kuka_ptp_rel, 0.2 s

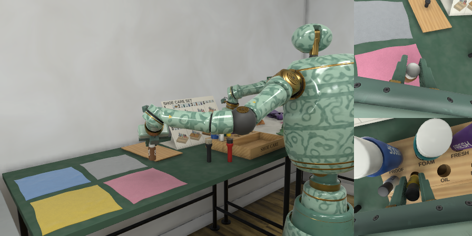R joints 92 -3 -93 77 101 -99 110, 510 82 117, 25 1 -97, 3 -100 0, 24. L joints -26 67 49 70 137 -85 -42, 394 663 165, 69 -32 -65, -42 -91 0, 23. Torso joints 301. Base. Camera -558 1256 466, 78 -60 -18, -61 -79 -3

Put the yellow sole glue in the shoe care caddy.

R: PTP_REL {A1 -0.53, A2 -0.26, A3 -0.19, A4 -0.67, A5 -0.65, A6 0.50, A7 -0.49}
R: GRIP(19.1)
L: PTP_REL {A1 0.06, A2 0.03, A3 -0.09, A4 -0.13, A5 0.07, A6 -0.02, A7 -0.09}
L: GRIP(18.8)
